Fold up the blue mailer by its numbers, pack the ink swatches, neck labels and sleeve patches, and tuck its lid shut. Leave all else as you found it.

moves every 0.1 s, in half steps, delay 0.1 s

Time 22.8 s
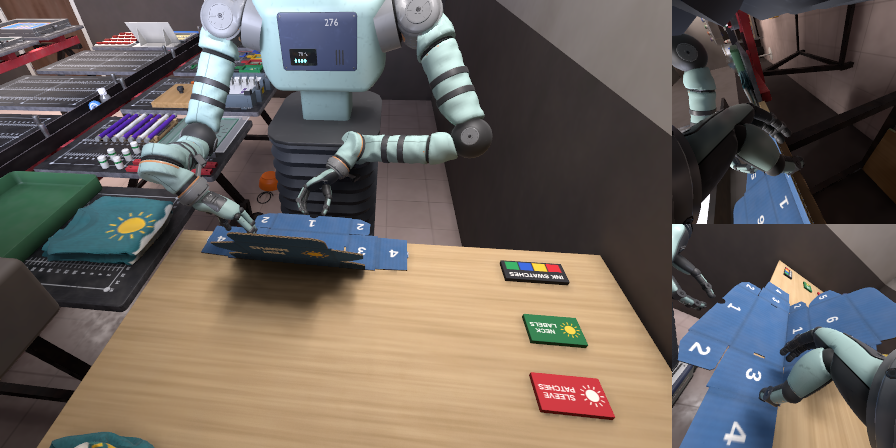C540 R444627397510598514591497458053t513507604i517572605m503572605e406607466 L481643432491559419599498488032t513483604i518439606m504439605e575597440

R574504488474476510500t500503500i500499500m500499500
R574504488476476511500t500499500m500498500e521494483
R572504486476476511500e503486480
R557504489478480508500t500497500e507490482
R541502494485486506500e507494488
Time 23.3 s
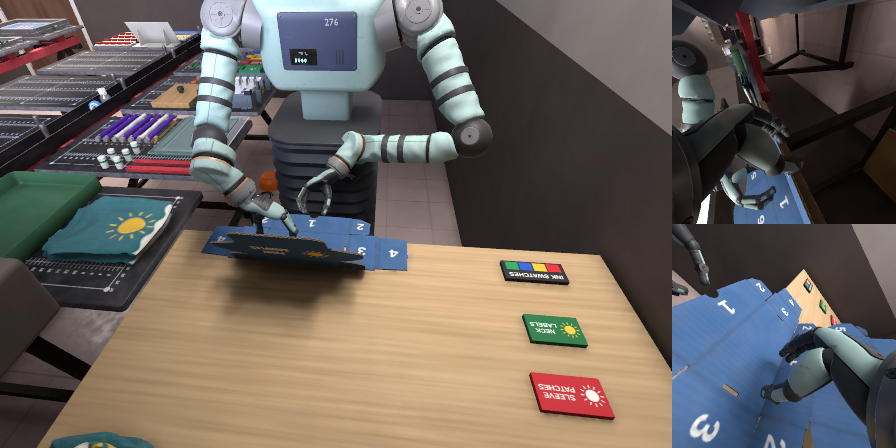C540 R464629392499600492598499480049t513509605i517570605m503571605e414606462 L481643432491559419599498488032t513483604i518439606m504439605e575597440

R522500498e502494491
R507498501497498500500
hold
hold
hold
Le513518528
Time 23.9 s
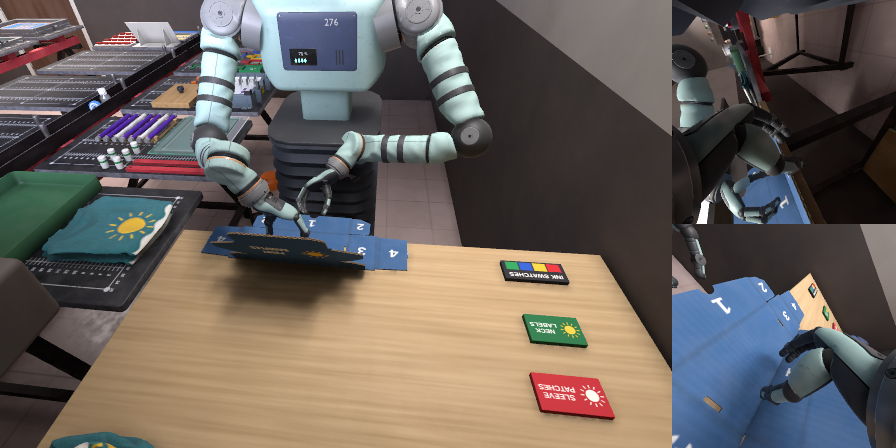C540 R468630391498599486599500485049t513509605i517570605m503570605e415605460 L481643432491559419599498488032t513483604i518439606m504439605e575597440

Le527540565
Le526546585
Le520546590
Le512542594
Le502538597
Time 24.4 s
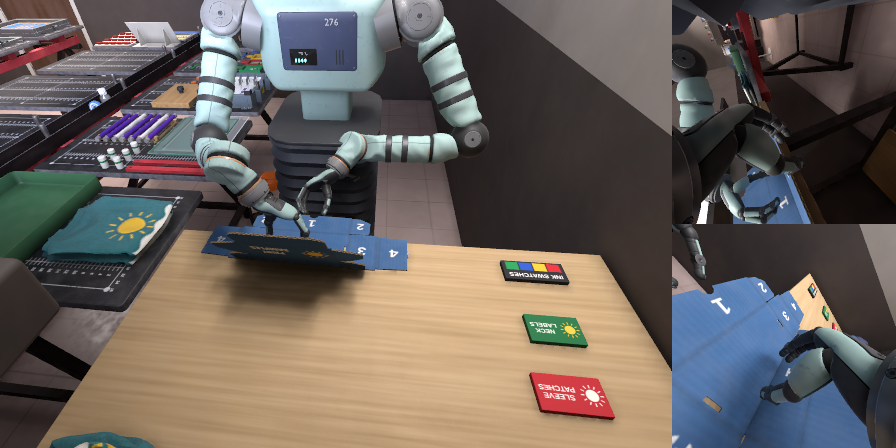C540 R468630391498599487599500485049t513509605i517570605m503570605e415605460 L481643432491559420599498488032t513483604i518439606m504439605e580606457

Le494534597
Le488528588
hold
Le496504515
L500498500
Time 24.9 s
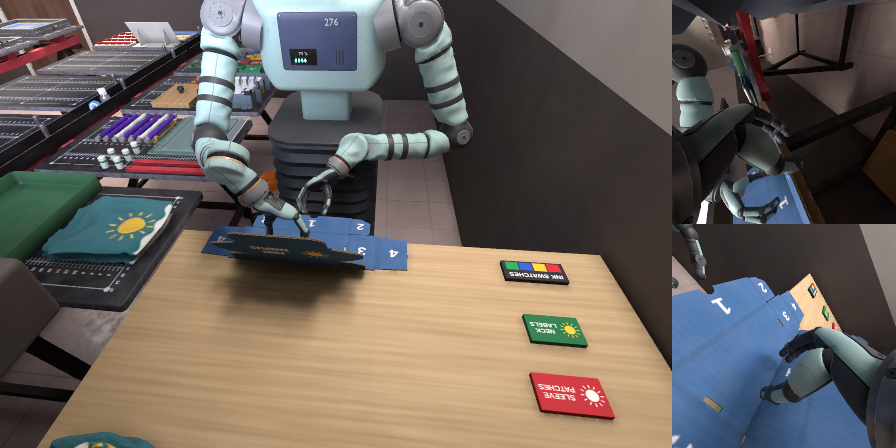C540 R468630391498599487599500485049t513509605i517570605m503570605e415605460 L481643432491559420599498487032t513483604i518439606m504439605e579614479

hold
hold
R500512503 L502504494
R503538503498500499500e494504508 L505516481
R504544501e489502507 L507512469
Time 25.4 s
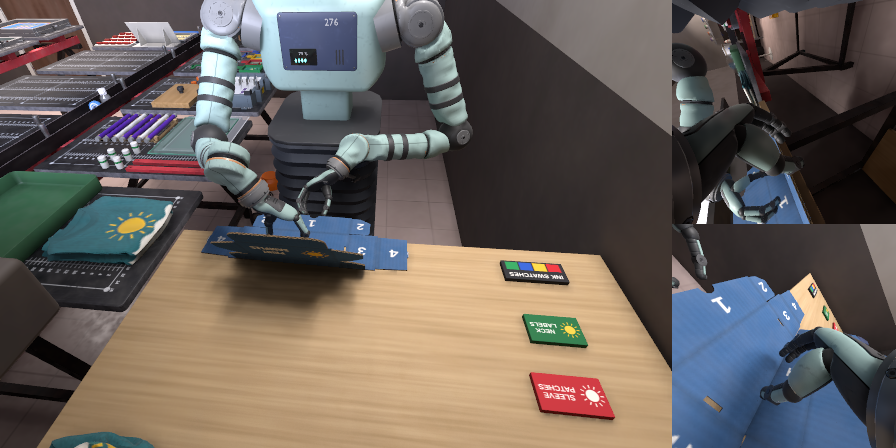C540 R468631391498599487599500485049t513509605i517570605m503570605e415606461 L481644431491559419599498488032t513483604i518439606m504439605e579614479

R500534500 L509496463
R499518502 L506478474501500498500
R496516502502502501500 L502462491504500498500
L501452493506500499500
Ri501502500 L498446486506500499500m499500500
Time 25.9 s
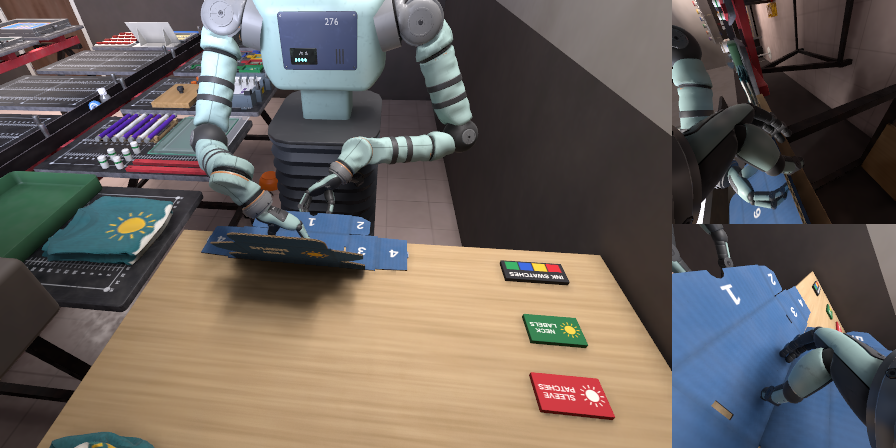C540 R469637391499599486599499484049t511508604i517570605m503570605e414606461 L483642425491560420599497487032t513483604i518439606m504438605e580612472

L495448478508500499500
Ri502502500 L494452469508500499500
Rt502499500i502502501 L493458461507500501500
Rt503499500 L492468453507498501500
L491480444508498499500m498501500
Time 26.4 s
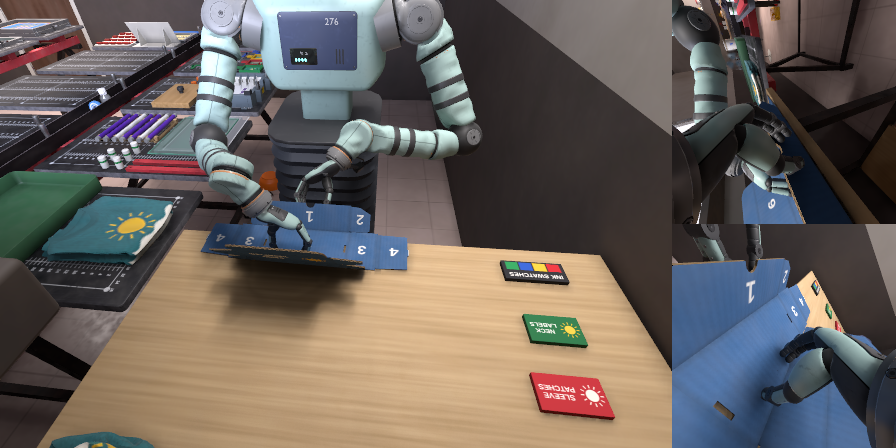C540 R469636391499599486599499484049t511508604i517570605m503570605e414606461 L482630419492565424599497486032t513483604i518439606m504438605e579609461

L489490443510500498500
Ri502502501 L491500447510500500500m498500500
Rt503499501 L494508454510498500500
Ri502503501 L494514462508498499500
Ri502503500 L497516472506498499500
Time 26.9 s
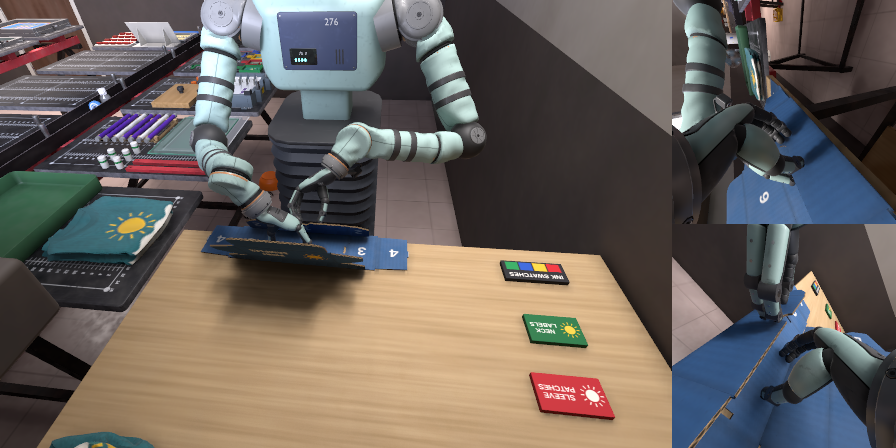C540 R469637391500599486599498484049t512508604i518570606m503570605e414606461 L480629406493572431599497487032t513483604i518439606m503439605e576603448

L499506489m500498501
Rt503498500 L502494504497500500500m501499500
L503488518494500501500
L507484533492500501500
Ri501504500 L507486542490500500500
